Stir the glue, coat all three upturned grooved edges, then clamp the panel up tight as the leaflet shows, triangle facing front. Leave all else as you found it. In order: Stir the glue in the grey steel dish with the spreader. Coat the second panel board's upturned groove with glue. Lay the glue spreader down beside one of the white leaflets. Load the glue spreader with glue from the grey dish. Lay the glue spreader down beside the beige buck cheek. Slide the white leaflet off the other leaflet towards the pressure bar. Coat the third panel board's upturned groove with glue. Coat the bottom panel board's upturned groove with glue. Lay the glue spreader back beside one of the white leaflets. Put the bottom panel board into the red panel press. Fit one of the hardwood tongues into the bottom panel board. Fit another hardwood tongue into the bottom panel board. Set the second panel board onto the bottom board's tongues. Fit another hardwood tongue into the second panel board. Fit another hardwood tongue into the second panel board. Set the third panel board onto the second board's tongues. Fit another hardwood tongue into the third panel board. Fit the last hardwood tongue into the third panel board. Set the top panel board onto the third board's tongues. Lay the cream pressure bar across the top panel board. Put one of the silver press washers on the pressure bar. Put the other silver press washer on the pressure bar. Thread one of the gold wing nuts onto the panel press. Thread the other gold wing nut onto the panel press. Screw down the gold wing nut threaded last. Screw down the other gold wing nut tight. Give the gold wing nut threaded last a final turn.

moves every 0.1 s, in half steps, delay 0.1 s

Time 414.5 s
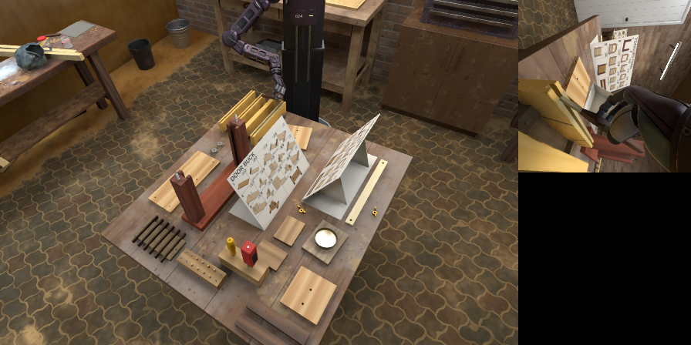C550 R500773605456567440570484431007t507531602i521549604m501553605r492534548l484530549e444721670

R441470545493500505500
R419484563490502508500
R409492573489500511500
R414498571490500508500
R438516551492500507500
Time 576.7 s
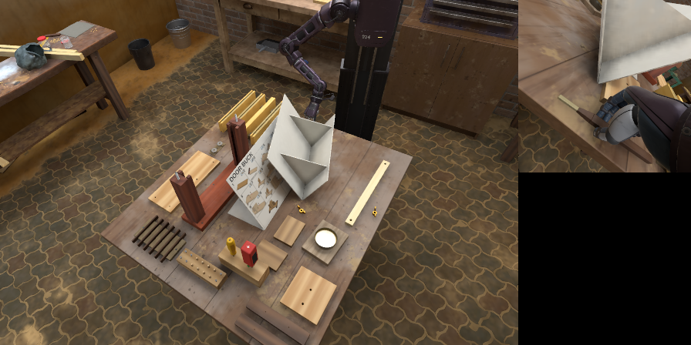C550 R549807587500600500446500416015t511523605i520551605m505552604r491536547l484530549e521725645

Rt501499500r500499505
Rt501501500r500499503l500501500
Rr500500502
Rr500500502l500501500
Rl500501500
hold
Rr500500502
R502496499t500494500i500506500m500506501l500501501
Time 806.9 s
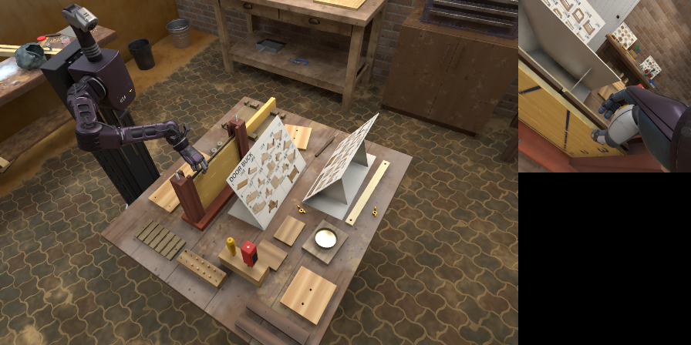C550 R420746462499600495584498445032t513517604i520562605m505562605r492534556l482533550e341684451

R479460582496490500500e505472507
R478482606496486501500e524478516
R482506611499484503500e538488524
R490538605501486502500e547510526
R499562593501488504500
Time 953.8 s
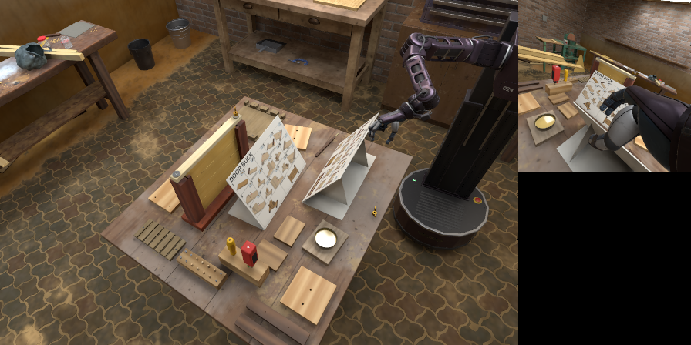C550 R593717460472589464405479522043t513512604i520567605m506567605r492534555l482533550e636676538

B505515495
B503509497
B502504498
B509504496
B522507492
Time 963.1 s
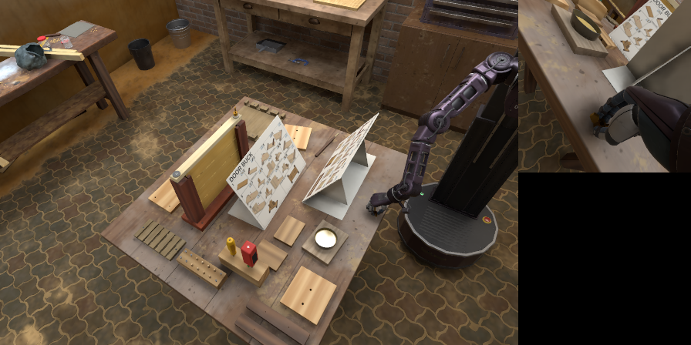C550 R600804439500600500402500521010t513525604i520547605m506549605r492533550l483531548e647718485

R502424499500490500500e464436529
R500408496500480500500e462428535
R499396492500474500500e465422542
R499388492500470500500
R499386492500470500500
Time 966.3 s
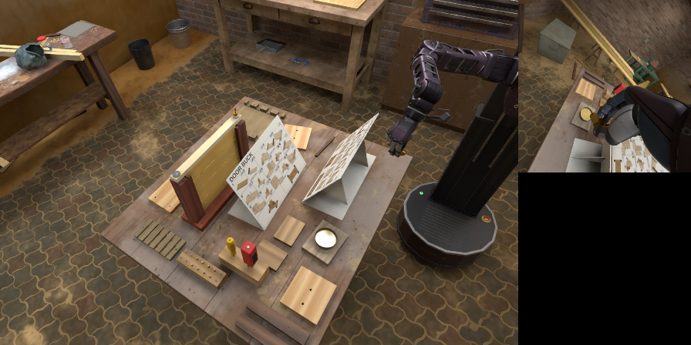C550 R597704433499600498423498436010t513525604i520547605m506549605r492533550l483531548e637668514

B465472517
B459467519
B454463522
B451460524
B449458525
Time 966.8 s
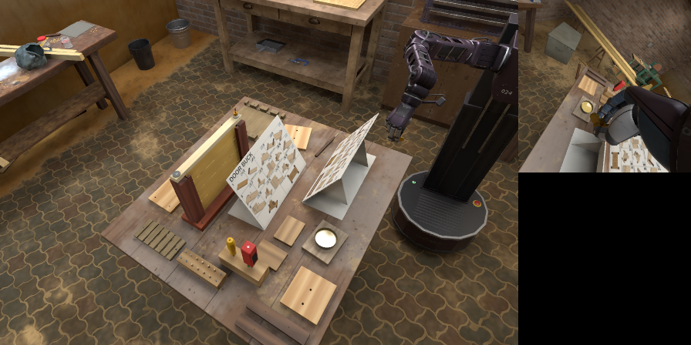C550 R601704452499600498429498430010t513525604i520547605m506549605r492533550l483531548e634668535

B448457525
B450459524
B454462522
B460468519
B466473516
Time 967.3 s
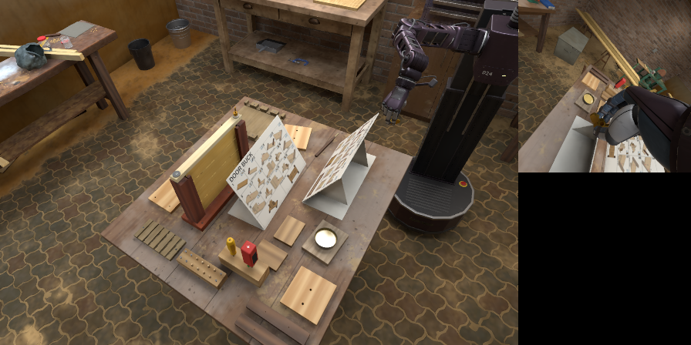C550 R603703471500600497434498425010t513525604i520547605m506549605r492533550l483531548e630668554

B474479513
B483486508
B491493504
B497496502
B499494502
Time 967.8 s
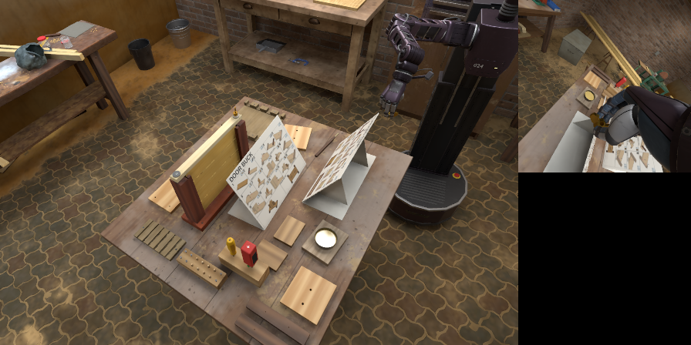C550 R603703479500600497437498422010t513525604i520547605m506549605r492533550l483531548e627668565

B497489504
B495484506
B493479509
B491474511
B490469512
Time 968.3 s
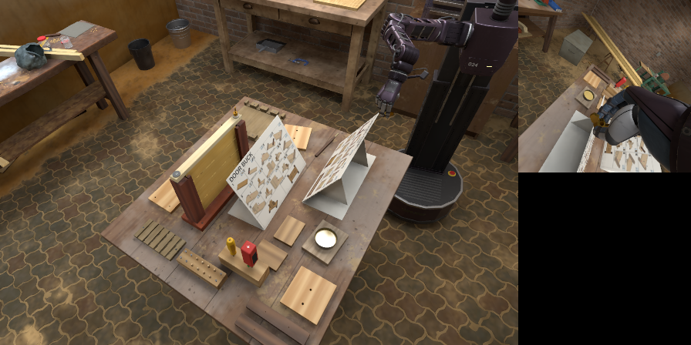C550 R599704481500600498439498421010t513525604i520547605m506549605r492533550l483531548e621668567

B489465513
B488460515
B487456517
B485452519
B484450520
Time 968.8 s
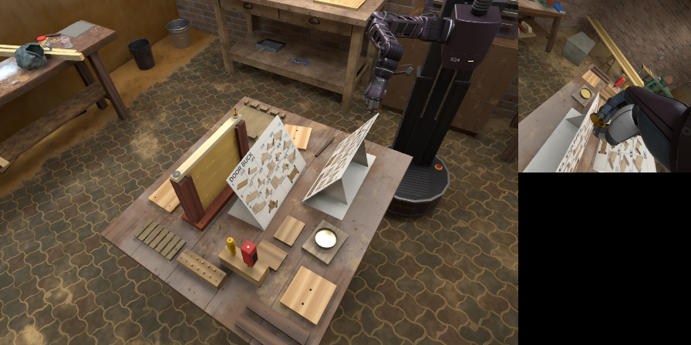C550 R589704486500600498443498418010t513525604i520547605m506549605r492533550l483531548e607668574

B483446521
B483444521
B482441523
B482439524
B481438524
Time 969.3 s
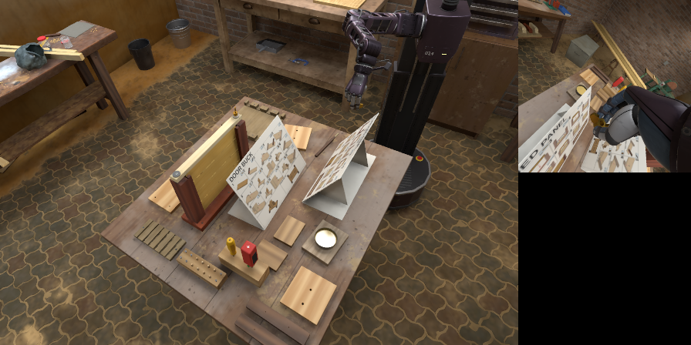C550 R572704495500600498451498413010t513525604i520547605m506549605r492533550l483531548e580668584

B481438524
B480437524
B480436525
B481437524
B481437524
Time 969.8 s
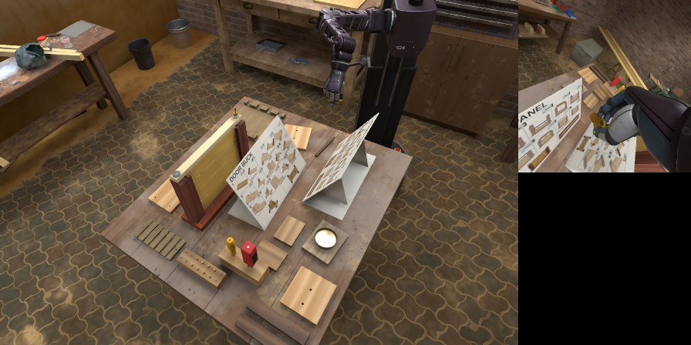C550 R553703502500600498459498409010t513525604i520547605m506549605r492533550l483531548e553668591

B482439524
B482440524
B482442522
B482444521
B484447521
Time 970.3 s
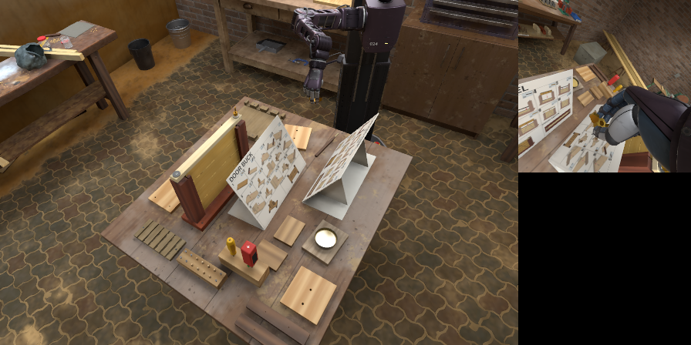C550 R537704506501600498466498406010t513525604i520547605m506549605r492533550l483531548e533668595

B485451519
B486453518
B487457517
B488462515
B489466513
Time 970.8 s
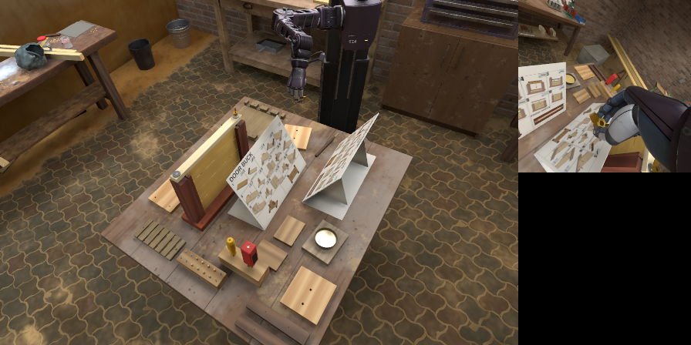C550 R521704509501600498473498404010t513525604i520547605m506549605r492533550l483531548e508668597

B490470512
B492475510
B494480508
B495485506
B496490504
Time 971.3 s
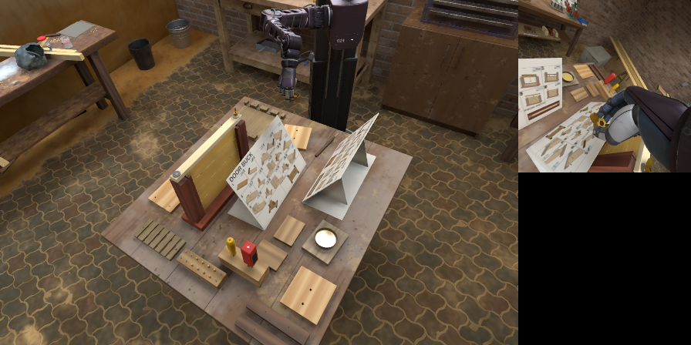C550 R514704510501600498477498403010t513525604i520547605m506549605r492533550l483531548e498668598

hold
B498497501
B495495502
B491490505
B486485508
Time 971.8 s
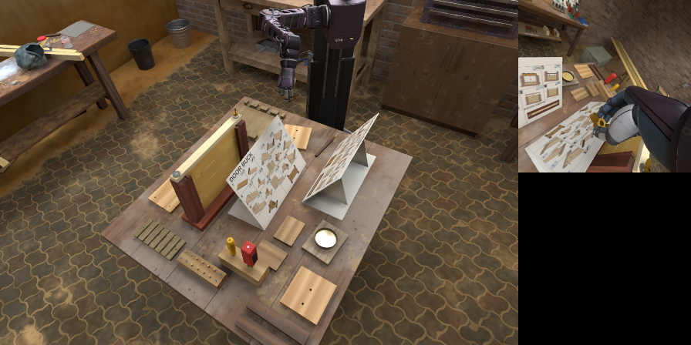C550 R513704511501600498477498403010t513525604i520547605m506549605r492533550l483531548e495668599

B481480510
B477475512
B474471515
B470467517
B466464518
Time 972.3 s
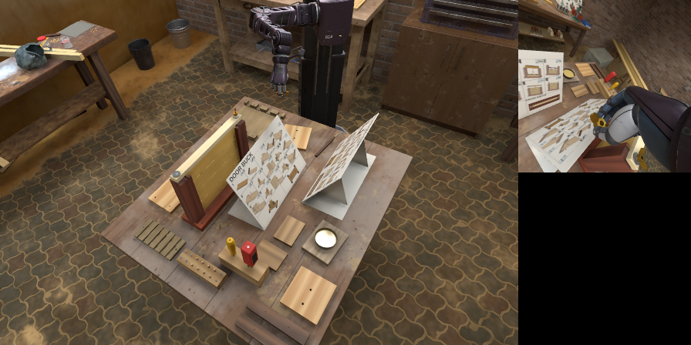C550 R506704520501600498482498402010t513525604i520547605m506549605r492533550l483531548e484668607

B463460520
B460456522
B457453524
B455451524
B453449525
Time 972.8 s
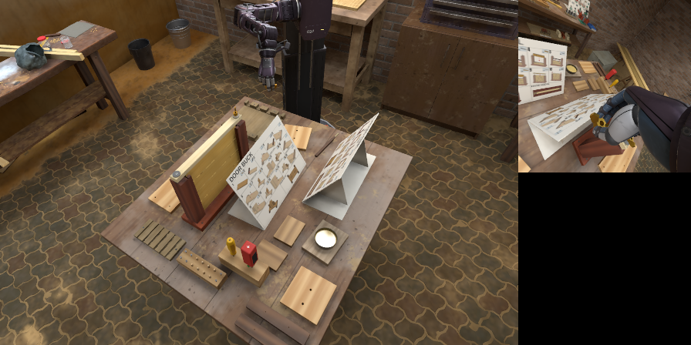C550 R494704532501600498489498401010t513525604i520547605m506549605r492533550l483531548e469668616

B452447527
B451446527
B450445527
B450445527
B450445528
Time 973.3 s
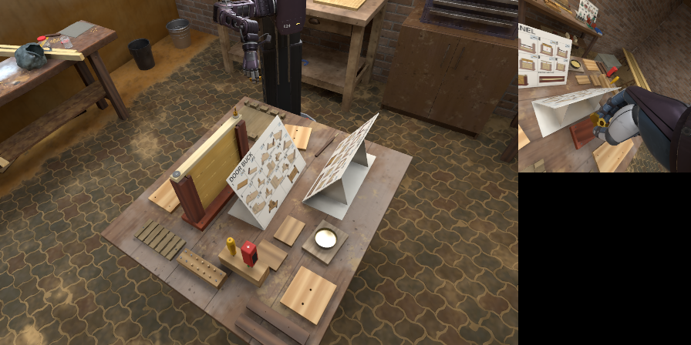C550 R476704548501600498500498400010t513525604i520547605m506549605r492533550l483531548e440668630

B450445528
B451446527
B453448526
B455451524
B456452524
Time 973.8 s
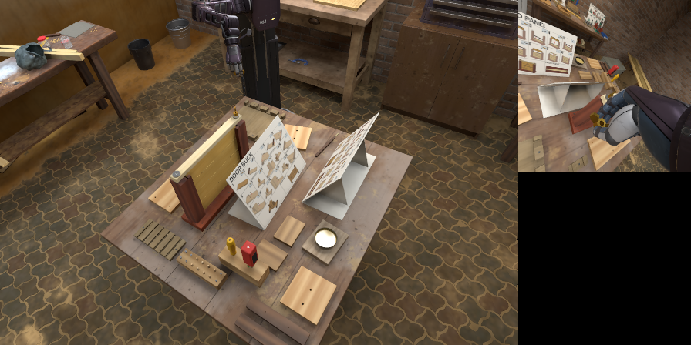C550 R459704561502600498510498401010t513525604i520547605m506549605r492533550l483531548e414668639

B460456522
B463459521
B465462519
B469466517
B472470515
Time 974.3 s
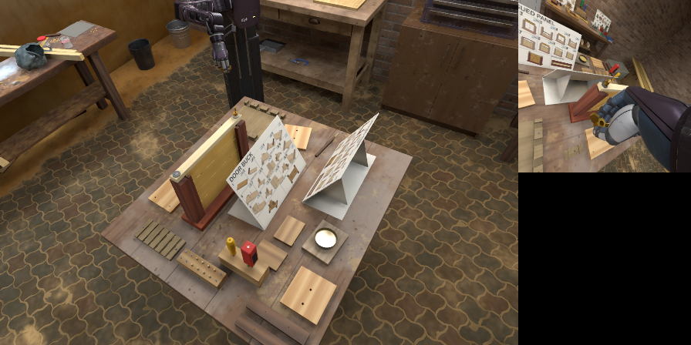C550 R445704569502600498517498401010t513525604i520547605m506549605r492533550l483531548e398668643

B476475513
B480480510
B485484508
B489488506
B494493503
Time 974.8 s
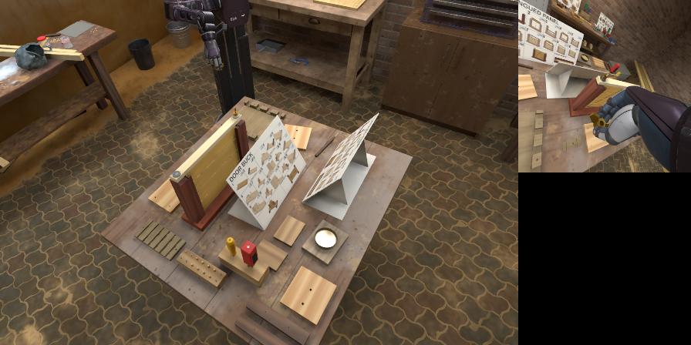C550 R438703574502600498521498402010t513525604i520547605m506549605r492533550l483531548e386668646

hold
hold
hold
hold
hold
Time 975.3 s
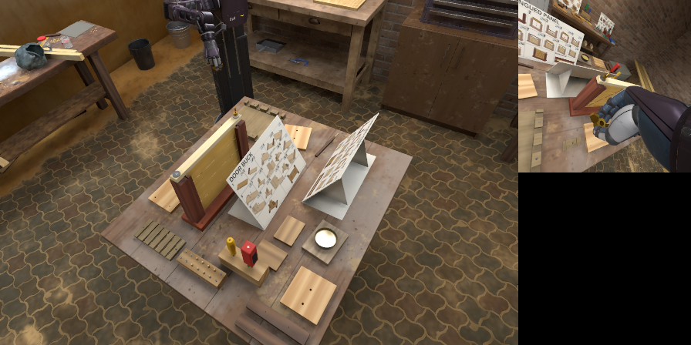C550 R437704574502600498521498402010t513525604i520547605m506549605r492533550l483531548e384668646

hold
hold
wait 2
B501497501
B502492503
B503487505
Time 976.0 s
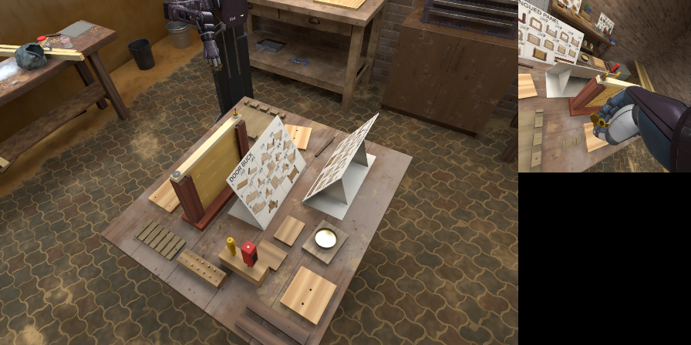C550 R437703574502600498522498402010t513525604i520547605m506549605r492533550l483531548e383668645

B503483506
B504479508
B506474510
B507470511
B507466512
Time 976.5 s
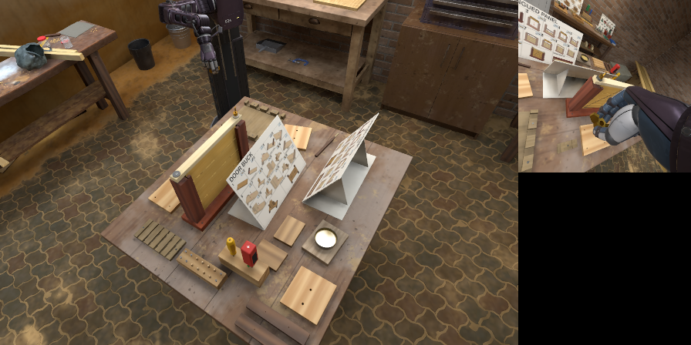C550 R433703566502600498524498403010t513525604i520547605m506549605r492533550l483531548e377668635

B508462514
B509458515
B510455516
B511452518
B512449519
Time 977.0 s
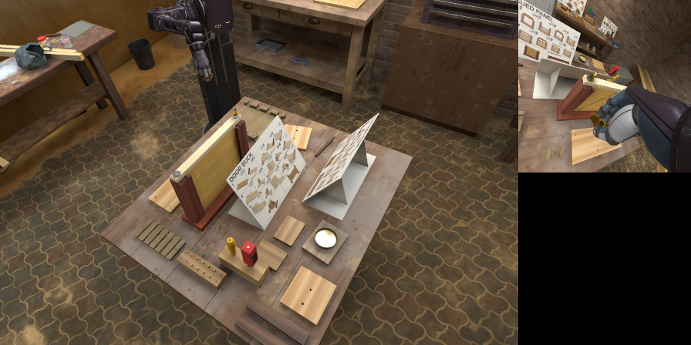C550 R427703551502600498530498405010t513525604i520547605m506549605r492533550l483531548e367668616

B512446520
B513443521
B513441522
B514440522
B514439522
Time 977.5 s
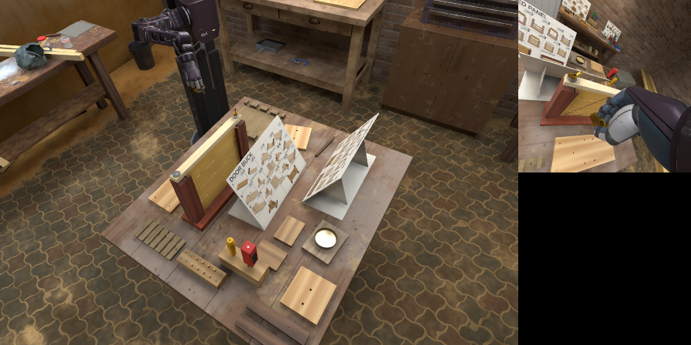C550 R420703533502600499536498407010t513525604i520547605m506549605r492533550l483531548e357668596

B514437523
B514437523
B515436524
B515437523
B515437523
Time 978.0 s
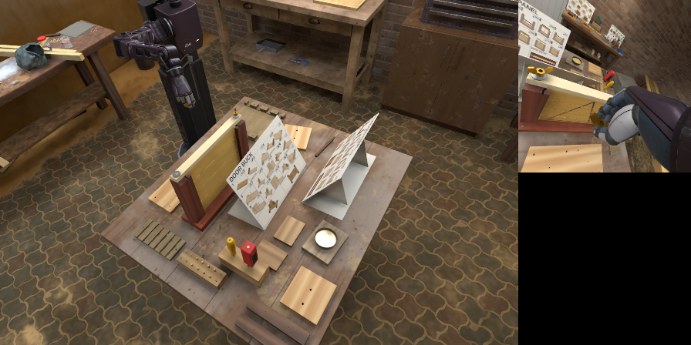C550 R414704509502600499544498410010t513525604i520547605m506549605r492533550l483531548e345668566

B514436523
B514437523
B514439523
B514441522
B513442521
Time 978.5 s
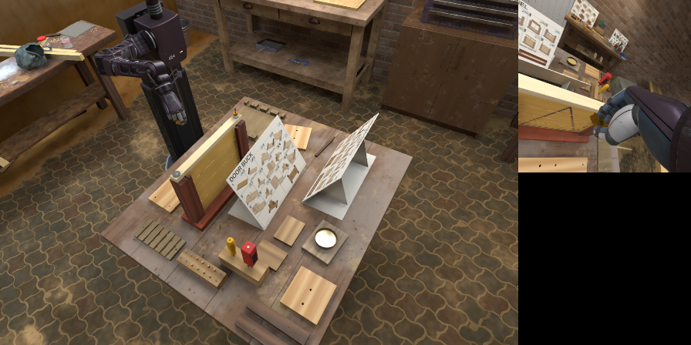C550 R409704484502600499551498414010t513525604i520547605m506549605r492533550l483531548e336668536

B512445520
B512447520
B512449519
B511453517
B510456516
